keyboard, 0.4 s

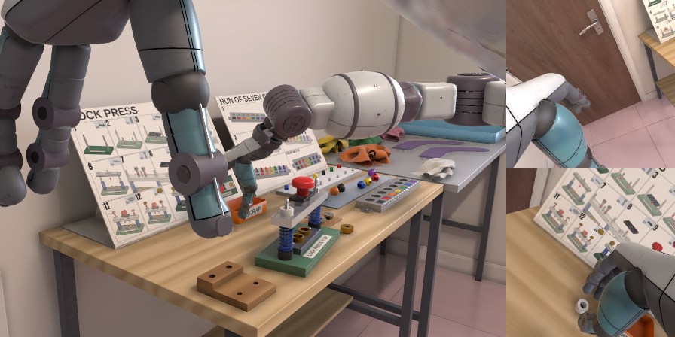R -42 335 968, 0 100 0, -89 0 46, 32, tips 21 32 153, 34 84 155, 9 84 154. L -86 81 269, 0 100 0, 88 0 -47, 119, tips 22 14 152, 30 -130 154, 6 -130 154. Base. Camera 387, 0 24 97, 100 -2 0

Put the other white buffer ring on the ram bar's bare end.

R> a4 f7 w2
